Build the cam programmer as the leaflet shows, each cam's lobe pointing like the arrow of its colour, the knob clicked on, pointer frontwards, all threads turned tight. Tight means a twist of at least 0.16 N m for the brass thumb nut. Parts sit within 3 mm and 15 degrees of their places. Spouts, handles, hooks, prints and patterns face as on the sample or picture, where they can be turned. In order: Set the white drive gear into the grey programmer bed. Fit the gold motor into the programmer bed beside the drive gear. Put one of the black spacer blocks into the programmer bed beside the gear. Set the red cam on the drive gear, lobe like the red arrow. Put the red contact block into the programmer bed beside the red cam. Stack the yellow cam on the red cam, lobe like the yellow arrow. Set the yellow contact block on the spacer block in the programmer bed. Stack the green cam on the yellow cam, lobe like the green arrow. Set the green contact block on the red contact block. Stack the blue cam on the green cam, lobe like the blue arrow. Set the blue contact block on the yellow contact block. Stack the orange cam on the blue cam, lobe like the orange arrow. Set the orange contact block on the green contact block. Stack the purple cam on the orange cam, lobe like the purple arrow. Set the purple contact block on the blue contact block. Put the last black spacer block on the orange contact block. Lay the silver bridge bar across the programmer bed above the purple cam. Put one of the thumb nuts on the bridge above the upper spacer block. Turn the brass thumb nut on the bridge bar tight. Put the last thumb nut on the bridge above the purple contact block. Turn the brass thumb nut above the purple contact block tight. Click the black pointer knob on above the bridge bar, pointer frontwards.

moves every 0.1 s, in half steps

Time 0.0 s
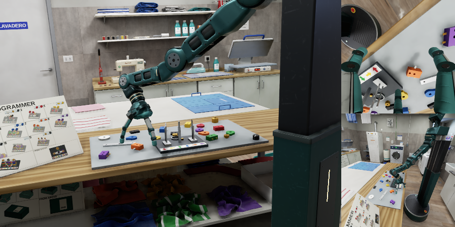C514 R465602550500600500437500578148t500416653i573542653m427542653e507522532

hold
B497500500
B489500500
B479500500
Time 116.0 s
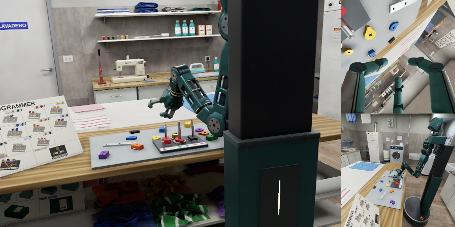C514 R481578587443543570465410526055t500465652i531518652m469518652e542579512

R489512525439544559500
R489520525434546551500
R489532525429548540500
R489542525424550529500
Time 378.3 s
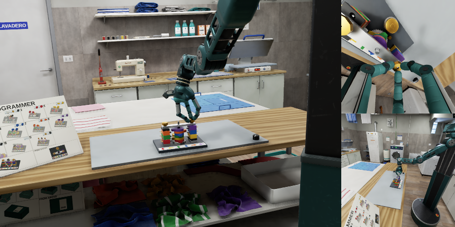C514 R518589574527595512587470540016t500481652i513507650m487508650e534520511

R502504503499610503500t500501499i501501501
R504504503501610502500m497502501
R504504503501610502500t500502499m499501500
R504504503501610502500t500505498i498499499m502499499
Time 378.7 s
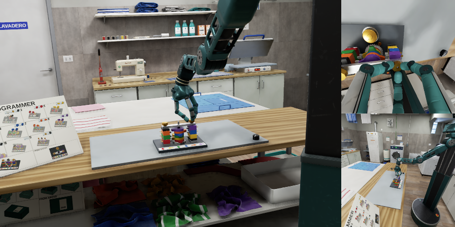C514 R518589575527596489588471462018t500480652i513507650m485509651e534520511

R505504502500606500500t500507498i495497498m506497498
R504504500500590500500t500508497i494497497m506496497
R502504499502568499500m505497498
R502504499502536499500t500506497i496497498m504498498
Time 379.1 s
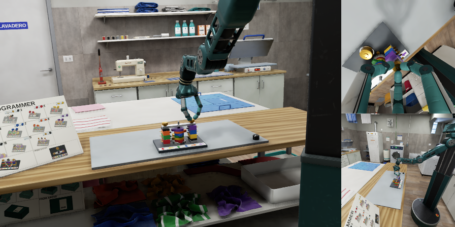C514 R518589575514596475545471416016t500481652i512507650m487507650e534520511

Rt500505498i497498499m502499499
Ri498499500m501499500
Rt500504499m501500500
Rt500503499i499499500
R499504498500498500500t500501500i500500499
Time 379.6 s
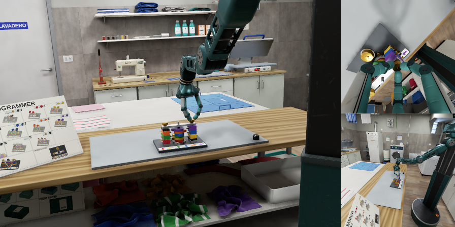C514 R518589575512596474541471413016t500481652i512507650m487508650e534520511

R499504498500496500500t500499500i501500500m499500500
R499504498500494500500i501501500m498501500
R499502498500490500500t500498499i502501500
R499502498500474500500t500497499i503502500m497502500
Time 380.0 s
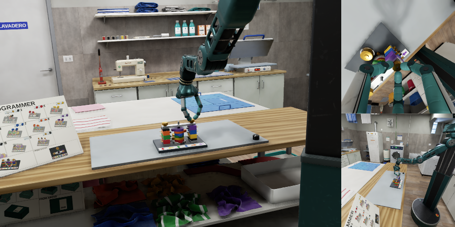C514 R518589575514596475547472416019t500478652i513508650m486508650e534520511

R498500497500454500500t500496499i505503500m496502500
R498500497500426500500t500497500i505503501
R498500497500402500500i503502501
R498500497500392500500i503502502m497502502
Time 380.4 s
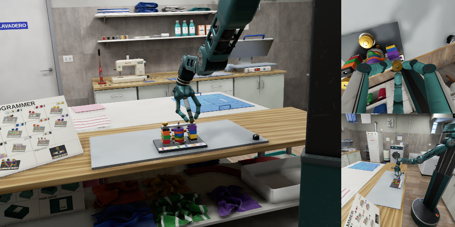C514 R518589574526596488586471458028t500475652i518510651m482510650e534521510

R498498497500390500500t500499501i503502502m497502502
R501498497499390498500i503502502m496502502
R501500497499392498500
R501500497498392501500i502501500
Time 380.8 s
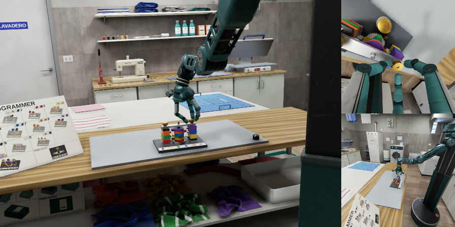C514 R518589574527596511589471536033t500474653i521512653m479512652e534521510

R503500496498390501500
R503500498500390500500
R503500498500392500500
R504500500499392498500
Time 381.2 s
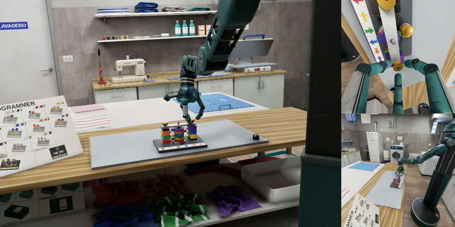C514 R519589574510596527534471590034t500474653i522513652m478512652e534521510

R504500500499390498500
R503500501500390500500
R501500502500390500500
R501500502499390498500
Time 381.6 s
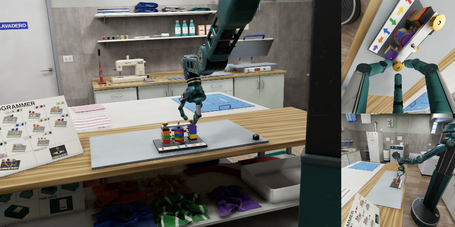C514 R519589574486596526456471585034t500474653i522513652m478512652e534520511

R501498502499392498500
R501500502500390500500
R502500503500390500500
R501500502499390498500
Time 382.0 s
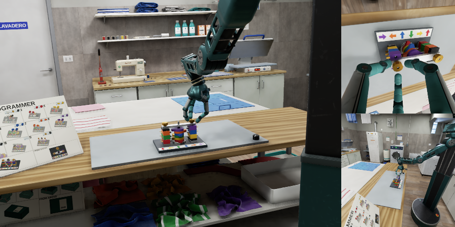C514 R519589574472596507407471525034t500474653i522513652m478512652e534520511

R499498503501390497500
R497500504502390499500
R497500504500390500500
R497500502500392500500
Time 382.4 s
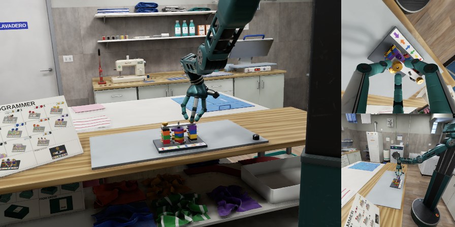C514 R519589575476596484420471448034t500474653i522513652m478512652e534520511

R497500502500392500500
R496502500500390500500
R497500502500396500500t500504500i498499500m502499500
R498502501502412499500t500505500i496498500m504498500
